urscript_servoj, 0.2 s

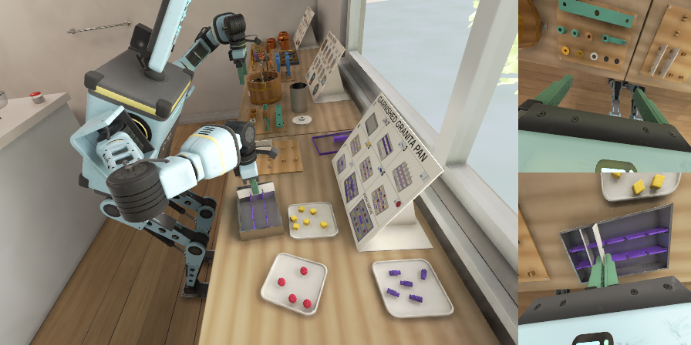R joints 137 60 -107 123 -89 80 -126, 450 -266 84, 8 2 -100, 15 -99 -1, 2. L joints 156 65 -94 121 -64 104 -121, 391 301 256, 1 0 -100, 0 -100 0, 110. Torso joints 339. Base. Camera 565 -932 659, -11 79 -60, 99 4 -13
servoj([2.3956, 1.0439, -1.8591, 2.1480, -1.5504, 1.3985, -2.2022]) # right
rq_move(250) # right
servoj([2.7174, 1.1306, -1.6484, 2.1164, -1.1152, 1.8235, -2.1070]) # left
rq_move(0) # left
set_torso([0.339])
set_base([0.000, 0.000, 0.0000])

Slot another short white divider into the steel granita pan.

servoj([2.3889, 1.0570, -1.8638, 2.1508, -1.5663, 1.3972, -2.2163]) # right
rq_move(248) # right
servoj([2.7183, 1.1303, -1.6478, 2.1159, -1.1150, 1.8244, -2.1070]) # left
set_base([0.000, 0.000, -0.0001])
